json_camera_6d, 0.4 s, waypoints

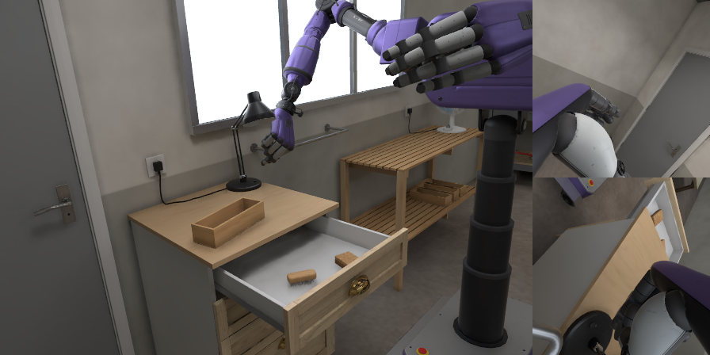R -9 -77 1779, -64 69 32, 35 64 -69, 0, tips 37 77 140, 30 84 218, 11 76 130, -17 70 116, -38 68 104. L 321 -256 832, -67 25 70, 67 -20 72, 168, tips 26 18 216, 37 -182 218, 7 -183 219, -22 -184 213, -49 -181 180. Camera 710, -7 -95 -30
{"right": {"position": [-0.009, -0.077, 1.779], "rotation": [0.680, 0.331, 0.654, 0.348, 0.639, -0.685], "gripper": 0.000, "thumb": [0.037, 0.077, 0.140], "index": [0.030, 0.084, 0.218], "middle": [0.011, 0.076, 0.130], "ring": [-0.017, 0.070, 0.116], "little": [-0.038, 0.068, 0.104]}, "left": {"position": [0.321, -0.256, 0.832], "rotation": [-0.314, -0.949, 0.032, 0.668, -0.197, 0.717], "gripper": 0.168, "thumb": [0.026, 0.018, 0.216], "index": [0.037, -0.182, 0.218], "middle": [0.007, -0.183, 0.219], "ring": [-0.022, -0.184, 0.213], "little": [-0.049, -0.181, 0.180]}}

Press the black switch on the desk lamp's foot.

{"right": {"position": [-0.038, -0.052, 1.795], "rotation": [0.731, 0.332, 0.596, 0.258, 0.674, -0.692], "gripper": 0.000, "thumb": [0.036, 0.077, 0.140], "index": [0.030, 0.084, 0.218], "middle": [0.011, 0.076, 0.130], "ring": [-0.017, 0.070, 0.116], "little": [-0.038, 0.068, 0.104]}, "left": {"position": [0.321, -0.255, 0.832], "rotation": [-0.312, -0.950, 0.032, 0.671, -0.196, 0.715], "gripper": 0.168, "thumb": [0.026, 0.018, 0.216], "index": [0.037, -0.182, 0.218], "middle": [0.007, -0.183, 0.219], "ring": [-0.022, -0.184, 0.213], "little": [-0.049, -0.181, 0.180]}}
